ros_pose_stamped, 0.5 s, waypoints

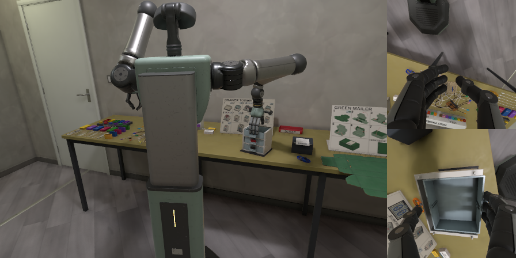R 506 -428 163, 15 -9 -98, -84 51 -17, 120, tips 0 -69 145, 23 68 146, 0 68 147, -23 68 146. L 398 331 334, 1 1 -100, -1 100 1, 15, tips 0 17 144, 23 -15 146, 0 -16 146, -23 -15 146. Base. Camera -966 -206 659, 94 13 -32, 12 -99 -4
right_pose: {position: {x: 0.5060, y: -0.4280, z: 0.1629}, orientation: {x: -0.490, y: 0.867, z: -0.075, w: 0.045}}
right_gripper: {position: 0.1197}
right_thumb: {thumb_x: 0.0000, thumb_y: -0.0694, thumb_z: 0.1446}
right_index: {index_x: 0.0230, index_y: 0.0677, index_z: 0.1461}
right_middle: {middle_x: 0.0000, middle_y: 0.0681, middle_z: 0.1467}
right_ring: {ring_x: -0.0230, ring_y: 0.0682, ring_z: 0.1463}
left_pose: {position: {x: 0.3977, y: 0.3315, z: 0.3343}, orientation: {x: -0.006, y: 1.000, z: 0.004, w: 0.003}}
left_gripper: {position: 0.0153}
left_thumb: {thumb_x: 0.0000, thumb_y: 0.0175, thumb_z: 0.1444}
left_index: {index_x: 0.0230, index_y: -0.0152, index_z: 0.1463}
left_middle: {middle_x: 0.0000, middle_y: -0.0156, middle_z: 0.1462}
left_ring: {ring_x: -0.0230, ring_y: -0.0153, ring_z: 0.1463}
base: {forward: 0.0000, left: 0.0000, turn_left: 0.000}

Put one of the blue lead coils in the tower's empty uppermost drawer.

right_pose: {position: {x: 0.5124, y: -0.4319, z: 0.1696}, orientation: {x: -0.490, y: 0.867, z: -0.076, w: 0.045}}
right_thumb: {thumb_x: 0.0000, thumb_y: -0.0695, thumb_z: 0.1446}
right_index: {index_x: 0.0230, index_y: 0.0680, index_z: 0.1470}
right_middle: {middle_x: 0.0000, middle_y: 0.0679, middle_z: 0.1468}
right_ring: {ring_x: -0.0230, ring_y: 0.0680, ring_z: 0.1463}
left_pose: {position: {x: 0.3981, y: 0.3315, z: 0.3344}, orientation: {x: -0.006, y: 1.000, z: 0.005, w: 0.002}}
left_gripper: {position: 0.0160}
left_thumb: {thumb_x: 0.0000, thumb_y: 0.0176, thumb_z: 0.1443}
left_index: {index_x: 0.0230, index_y: -0.0153, index_z: 0.1463}
left_middle: {middle_x: 0.0000, middle_y: -0.0157, middle_z: 0.1461}
left_ring: {ring_x: -0.0230, ring_y: -0.0161, ring_z: 0.1464}
base: {forward: 0.0002, left: -0.0001, turn_left: 0.000}
